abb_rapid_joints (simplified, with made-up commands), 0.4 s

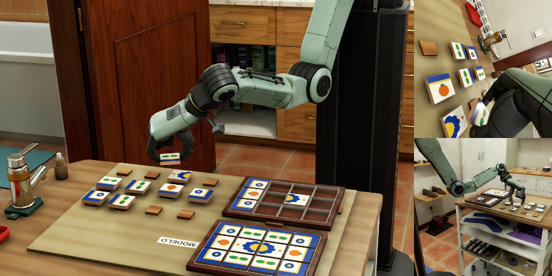R joints 23 21 91 -41 -91 23, 538 -349 75, -37 -22 -90, 46 -89 3, 28, tips 20 22 148, 20 86 150, 8 52 77, -13 50 69. Torso joints 651. Camera 1950 375 790, -84 -37 -39, -38 92 -5
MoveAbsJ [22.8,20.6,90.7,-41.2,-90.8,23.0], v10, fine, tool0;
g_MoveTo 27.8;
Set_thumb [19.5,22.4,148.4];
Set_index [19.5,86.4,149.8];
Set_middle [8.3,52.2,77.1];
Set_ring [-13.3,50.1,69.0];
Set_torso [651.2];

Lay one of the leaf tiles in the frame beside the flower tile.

MoveAbsJ [20.4,8.3,108.0,-29.1,-80.9,0.7], v200, fine, tool0;
g_MoveTo 13.7;
Set_thumb [19.6,33.0,147.4];
Set_index [21.4,77.2,148.2];
Set_middle [8.3,54.2,76.3];
Set_ring [-13.3,51.0,67.2];
